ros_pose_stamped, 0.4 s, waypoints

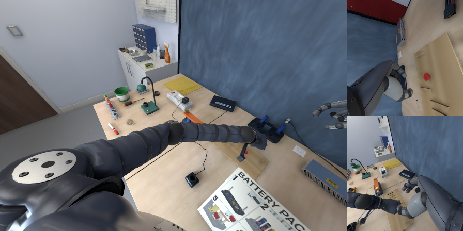R 619 -290 379, -23 63 -74, 94 34 0, 46, tips 15 16 124, 23 77 126, 6 77 126, -10 40 66, -21 39 59. L 638 -172 103, 59 9 -80, -13 99 2, 22, tips 15 -21 124, 15 -73 125, 7 -43 74, -9 -40 66, -22 -39 60. Base. Head 29 46. Camera 121 38 687, 61 33 -72, 48 -88 0
right_pose: {position: {x: 0.6186, y: -0.2900, z: 0.3795}, orientation: {x: -0.534, y: -0.766, z: -0.206, w: 0.293}}
right_gripper: {position: 0.0455}
right_thumb: {thumb_x: 0.0149, thumb_y: 0.0165, thumb_z: 0.1243}
right_index: {index_x: 0.0234, index_y: 0.0771, index_z: 0.1258}
right_middle: {middle_x: 0.0061, middle_y: 0.0770, middle_z: 0.1255}
right_ring: {ring_x: -0.0100, ring_y: 0.0402, ring_z: 0.0659}
right_little: {little_x: -0.0211, little_y: 0.0389, little_z: 0.0594}
left_pose: {position: {x: 0.6376, y: -0.1722, z: 0.1028}, orientation: {x: -0.057, y: 0.948, z: 0.029, w: 0.313}}
left_gripper: {position: 0.0219}
left_thumb: {thumb_x: 0.0152, thumb_y: -0.0210, thumb_z: 0.1243}
left_index: {index_x: 0.0149, index_y: -0.0726, index_z: 0.1250}
left_middle: {middle_x: 0.0067, middle_y: -0.0433, middle_z: 0.0738}
left_ring: {ring_x: -0.0095, ring_y: -0.0398, ring_z: 0.0664}
left_little: {little_x: -0.0215, little_y: -0.0389, little_z: 0.0598}
base: {forward: 0.0000, left: 0.0000, turn_left: 0.000}
head: {pan: 0.498, tilt: 0.798}

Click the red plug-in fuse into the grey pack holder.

right_pose: {position: {x: 0.6185, y: -0.2888, z: 0.3795}, orientation: {x: -0.534, y: -0.766, z: -0.204, w: 0.293}}
right_thumb: {thumb_x: 0.0150, thumb_y: 0.0163, thumb_z: 0.1243}
right_middle: {middle_x: 0.0061, middle_y: 0.0765, middle_z: 0.1255}
right_ring: {ring_x: -0.0100, ring_y: 0.0402, ring_z: 0.0660}
right_little: {little_x: -0.0208, little_y: 0.0389, little_z: 0.0595}
left_pose: {position: {x: 0.6072, y: -0.1832, z: 0.0662}, orientation: {x: -0.079, y: 0.950, z: 0.038, w: 0.300}}
left_thumb: {thumb_x: 0.0150, thumb_y: -0.0211, thumb_z: 0.1244}
left_index: {index_x: 0.0153, index_y: -0.0732, index_z: 0.1250}
left_middle: {middle_x: 0.0067, middle_y: -0.0432, middle_z: 0.0738}
left_ring: {ring_x: -0.0095, ring_y: -0.0399, ring_z: 0.0650}
left_little: {little_x: -0.0213, little_y: -0.0389, little_z: 0.0591}
base: {forward: 0.0000, left: 0.0000, turn_left: 0.001}
